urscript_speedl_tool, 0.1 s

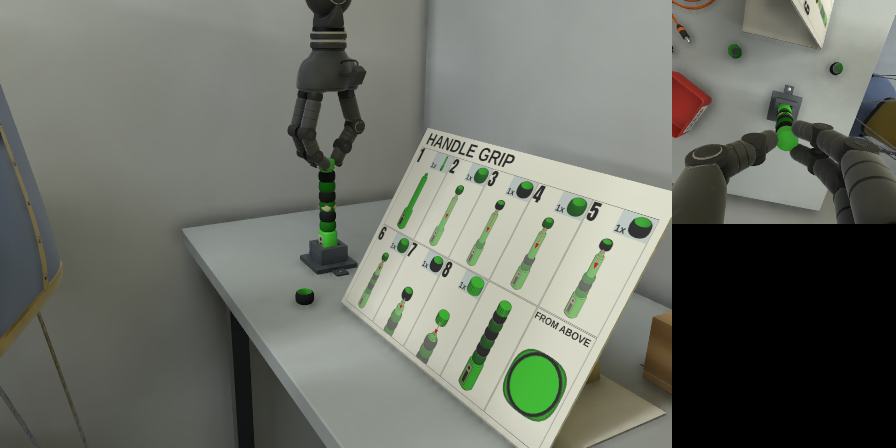R -14 231 1054, -1 100 -1, -81 -1 -58, 14, tips 0 -18 175, 15 18 177, -15 18 177. Camera 431, 0 32 95, 100 0 0

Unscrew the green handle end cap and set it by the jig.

speedl(in_tool([-0.012, 0.002, 0.003, 0.00, 0.00, -1.97]), a=5)
rq_move(255)
set_thumb([0.000, 0.000, 0.000])
set_index([0.000, 0.000, 0.000])
set_middle([0.000, 0.000, 0.000])
